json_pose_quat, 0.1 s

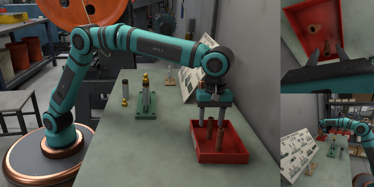R 824 -441 69, 0 0 -100, -100 2 0, 54. Camera 609 -1116 498, -4 91 -42, 100 4 -2
{"arm": {"position": [0.824, -0.441, 0.069], "rotation": [0.001, -0.701, 0.713, -0.001], "gripper": 0.054}}

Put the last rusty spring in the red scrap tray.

{"arm": {"gripper": 0.055}}
